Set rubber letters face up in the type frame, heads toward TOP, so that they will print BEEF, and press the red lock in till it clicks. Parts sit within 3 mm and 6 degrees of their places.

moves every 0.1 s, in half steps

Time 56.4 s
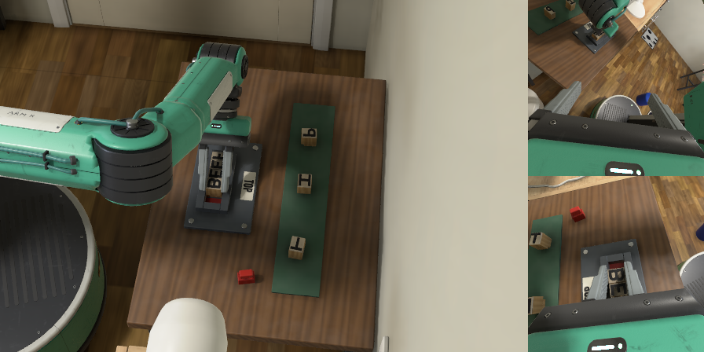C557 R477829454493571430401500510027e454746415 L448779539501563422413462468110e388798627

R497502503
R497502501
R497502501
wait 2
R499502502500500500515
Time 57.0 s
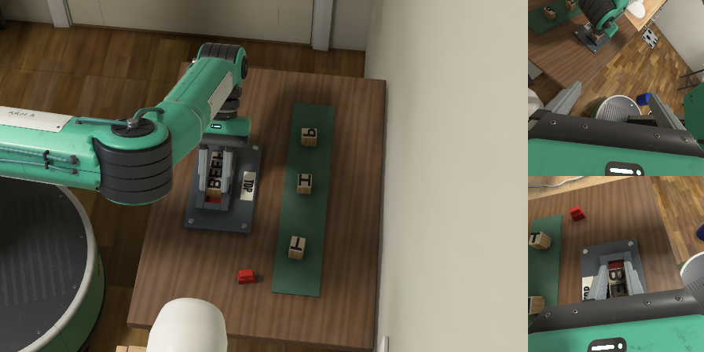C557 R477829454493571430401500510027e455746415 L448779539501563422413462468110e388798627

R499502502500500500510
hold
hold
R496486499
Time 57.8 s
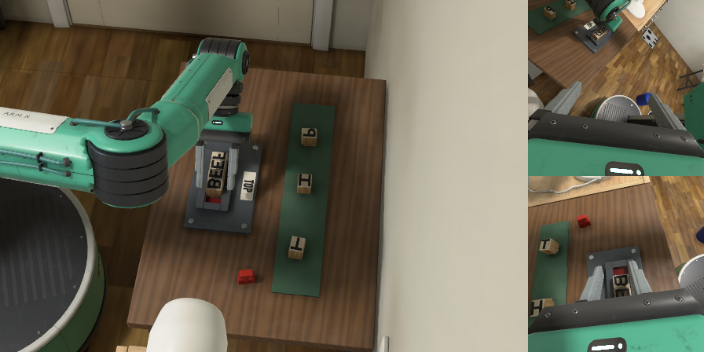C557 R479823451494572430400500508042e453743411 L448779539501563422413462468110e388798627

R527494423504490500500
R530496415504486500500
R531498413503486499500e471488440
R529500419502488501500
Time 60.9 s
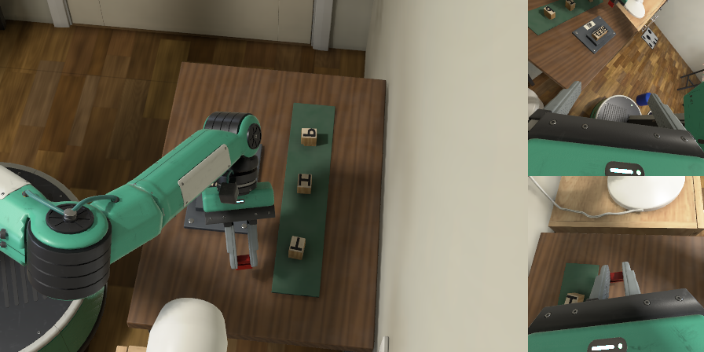C557 R490821416507576435401500489021e438743380 L448779539501563422413462468110e388798627

R468474567500514500500
R466490579498516499500e536494557
R463498580497516501500e539500562
R463498580500516500500e535504560
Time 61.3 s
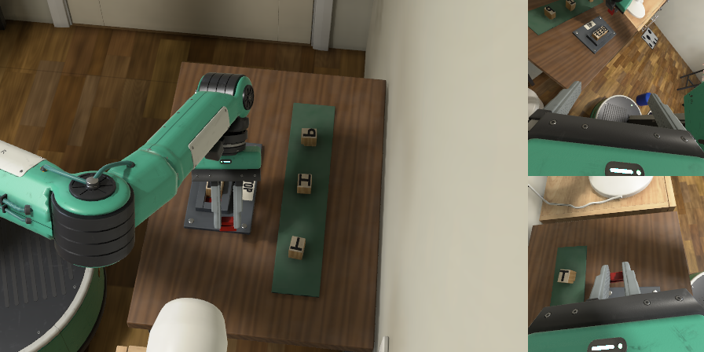C557 R483819433500575434400501501021e444742390 L448779539501563422413462468110e387798627

R463502576502516501500e530506556
R466508568502514501500
R476516553500510500500
R482520536500506500500
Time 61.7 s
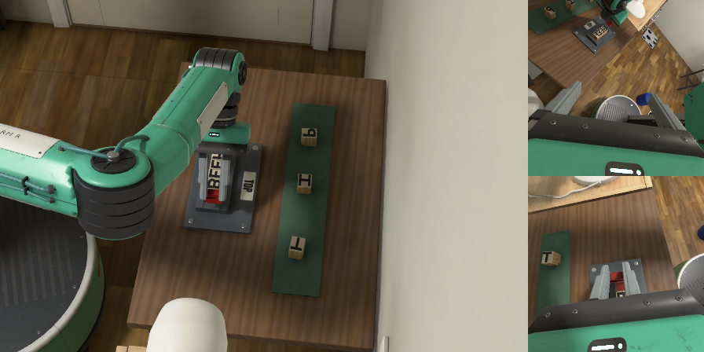C557 R477822446494575434400501510021e450744401 L448779539501563422413462468110e387798627

R489512517500504500500
hold
R498498499
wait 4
R499498497
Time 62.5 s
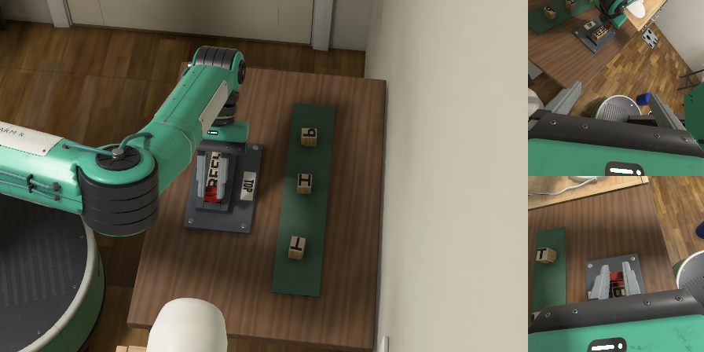C557 R476823448493575434401501511021e451745403 L448779539501563422413462468110e387798627

hold
hold
hold
R499506508502500501500
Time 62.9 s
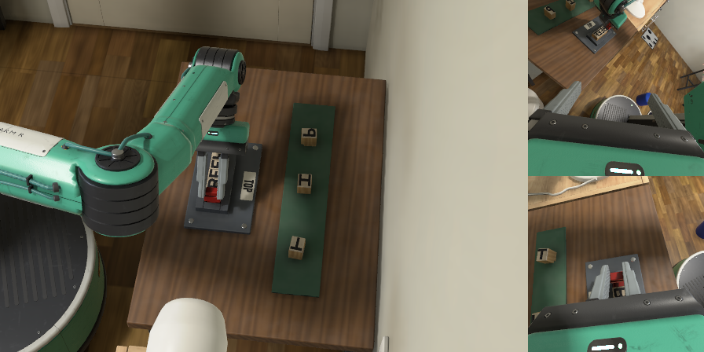C557 R477823447493575435401501511021e451745403 L448779539501563422413462468110e387798627

R499512513
R499514508
R499516504
R498518499
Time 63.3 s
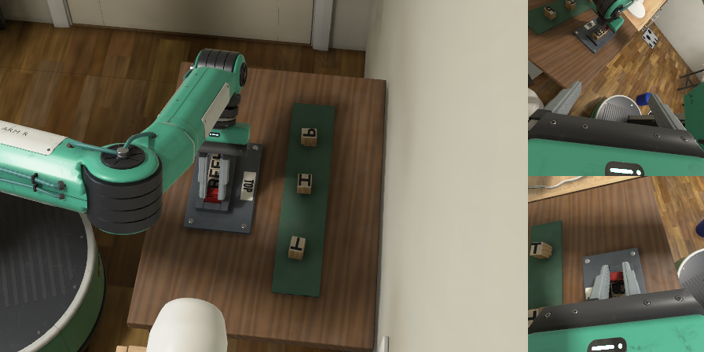C557 R477827449493576435401500511021e452747405 L448779539501563422413462468110e387798627

R498516499
R498516499500500500500
R498514499
hold
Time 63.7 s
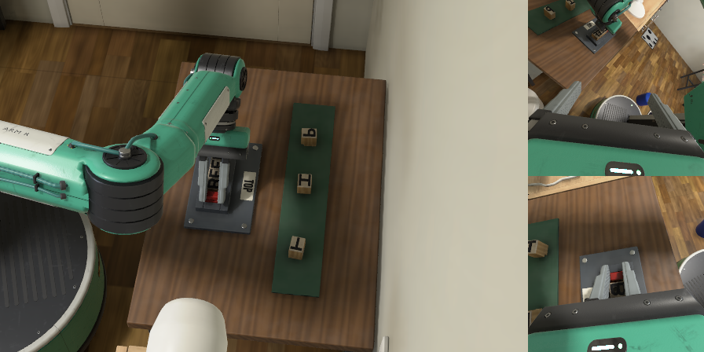C557 R477829449492575434401500511021e452749406 L447779539501563422413462468110e387798627

hold
hold
R498502499
R498498499
R500496500
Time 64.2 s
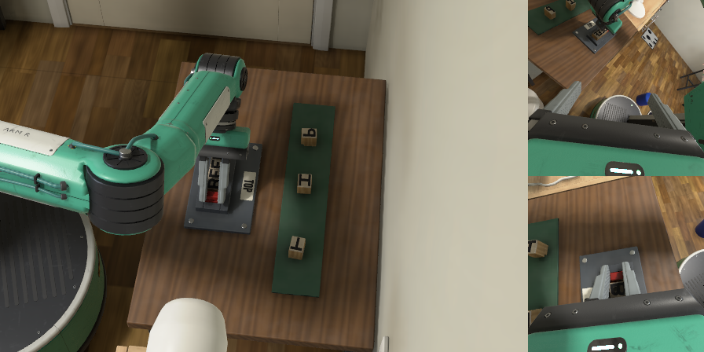C557 R477829449492575434401499511021e452749406 L448779539501563422413462468110e387798627

hold
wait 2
R499498502
R499502502
hold
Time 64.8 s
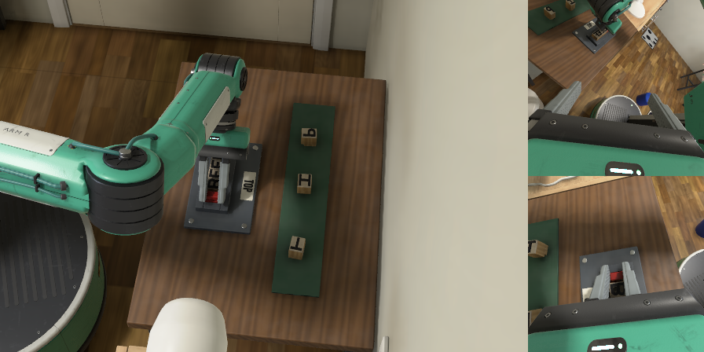C557 R477829449492575434401500511021e452749406 L448779539501563422413462468110e387798627

R499504502503500499515
R499504502503500499513
hold
R499502497500500500500
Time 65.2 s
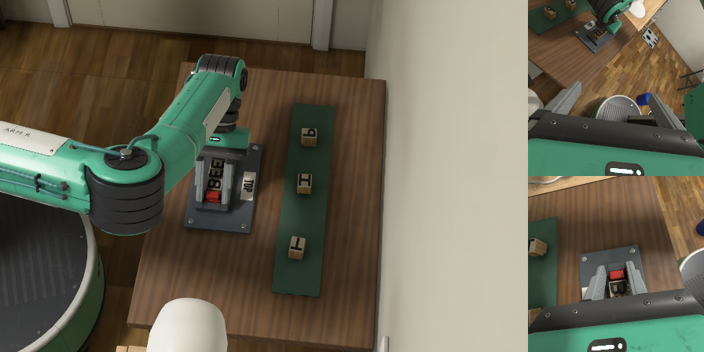C557 R477830449492576435401500511034e452749406 L448779539501563422413462468110e387798627

R496496499500500500511
R498478499
R497456501500500500520e497472501
R490436515e499444519
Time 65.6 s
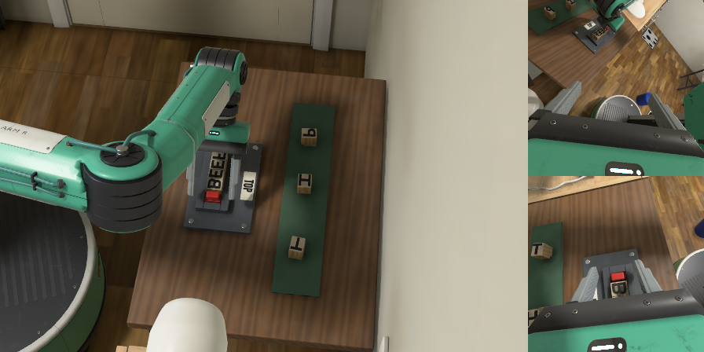C557 R476824450492575435401500511060e452746405 L448779539501563422413462468110e387798627

R484422532500500500510e499430530
R481422544e499424542
R479432543e497428548
R483450534e494440543
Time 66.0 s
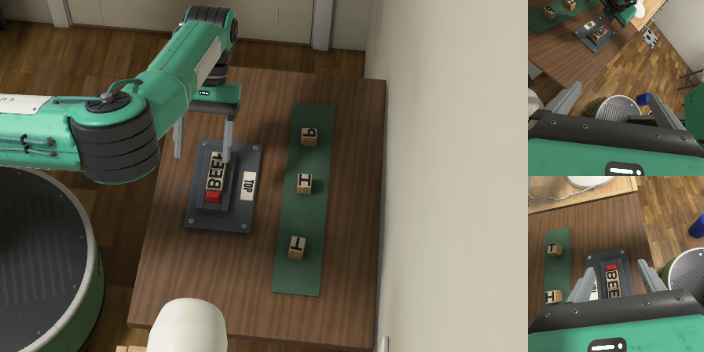C557 R473808459493576435401500511070e451730413 L448779539501563422413462468110e387798627

R489470524e495456537
R493486512e498476523
hold
hold
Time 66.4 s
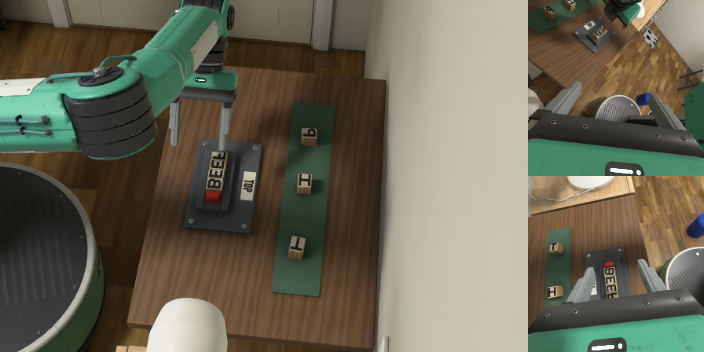C557 R472806461492576435401500511070e450723417 L448779539501563422413462468110e387798627

hold
hold
R498498499
hold
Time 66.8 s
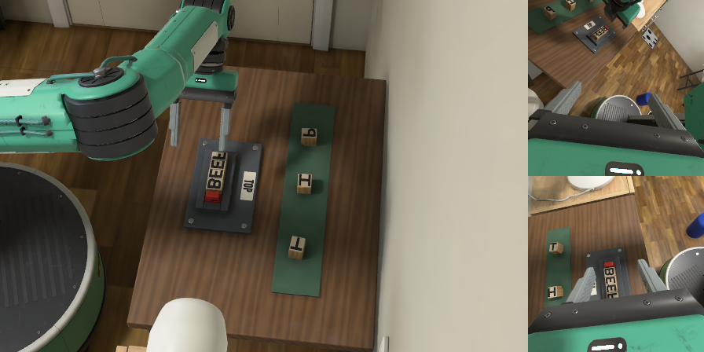C557 R472806461492576435401500511070e450723417 L448779539501563422413462468110e387798627

hold
hold
hold
hold
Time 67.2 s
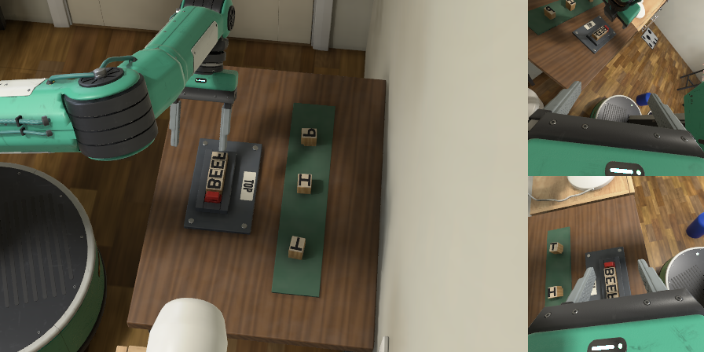C557 R472806461492576435401500511070e450723417 L448779539501563422413462468110e387798627

done
